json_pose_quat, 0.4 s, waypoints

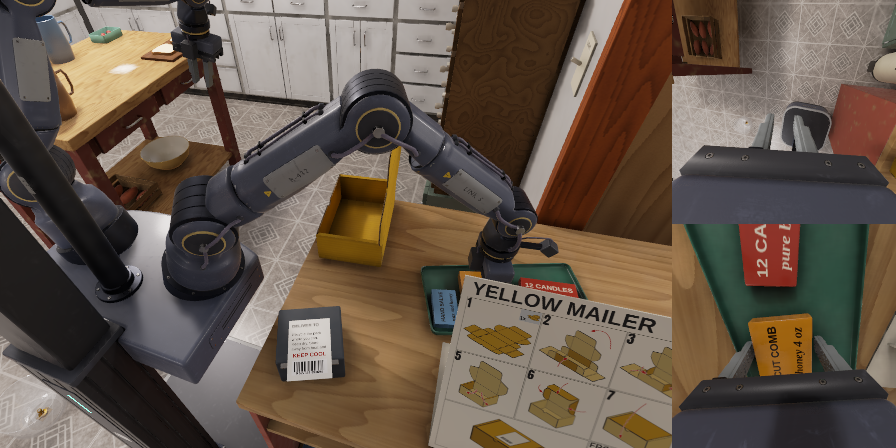R 255 -693 17, 0 0 -100, -97 -25 0, 85. L 487 91 287, 4 21 -98, 5 -98 -21, 28. Base. Camera -308 -606 710, 66 29 -70, 35 -93 -5
{"right": {"position": [0.255, -0.693, 0.017], "rotation": [0.001, -0.791, 0.612, -0.001], "gripper": 0.085}, "left": {"position": [0.487, 0.091, 0.287], "rotation": [0.107, -0.994, -0.023, -0.023], "gripper": 0.028}, "base": [0.000, 0.000, 0.000]}

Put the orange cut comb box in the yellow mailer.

{"right": {"position": [0.255, -0.692, 0.025], "gripper": 0.062}, "left": {"position": [0.487, 0.090, 0.287]}}
